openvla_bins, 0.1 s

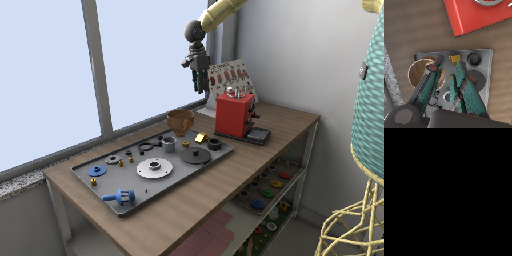R 42 -177 1114, 13 87 48, 43 38 -82, 22. Base. Camera 1327, 1 -91 -42

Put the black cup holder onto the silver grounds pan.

111 136 128 127 138 130 50 128 128 128
